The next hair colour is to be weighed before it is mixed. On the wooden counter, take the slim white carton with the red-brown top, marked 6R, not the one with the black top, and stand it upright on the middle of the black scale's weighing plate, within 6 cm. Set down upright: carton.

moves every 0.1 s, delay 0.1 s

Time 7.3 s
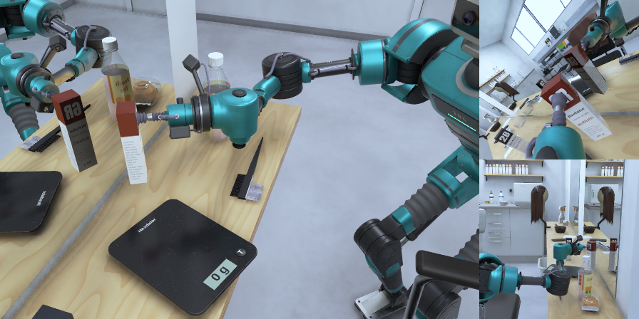C539 R458602403401500487488546588000e526619474

R528498454499511500500e507497444
R528501455499511500500
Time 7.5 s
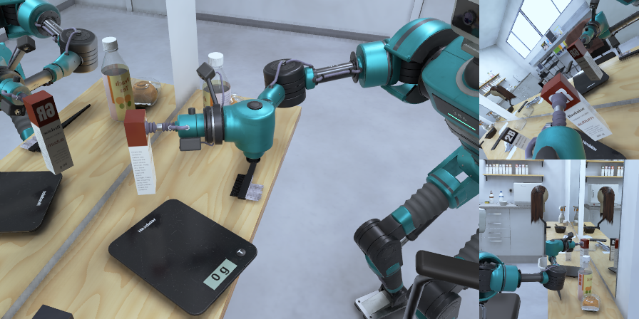C539 R462601395400500493493547588000e527618468

R526506457500510500500
R523510461500509500500
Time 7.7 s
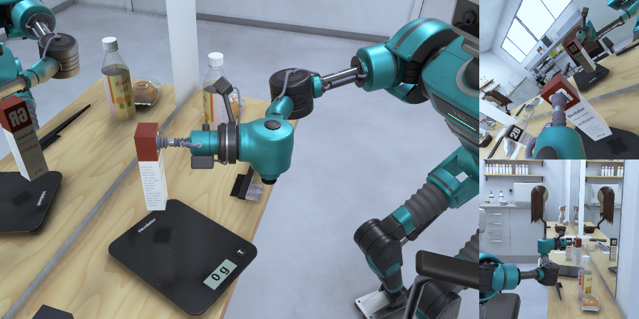C539 R470603383400500503503547588000e531618449

R518515470500507500500
R513518479500505500500
